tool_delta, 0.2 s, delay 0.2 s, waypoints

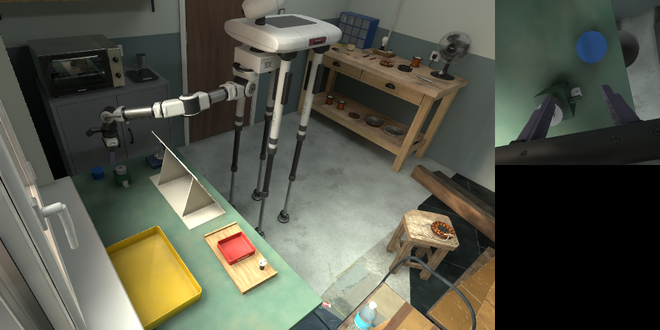R -588 921 1223, -11 99 -11, -54 4 84, 70. Base. Camera 1039, 5 59 80, 100 -9 0

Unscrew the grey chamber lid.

R481483490490484578500 B500500500
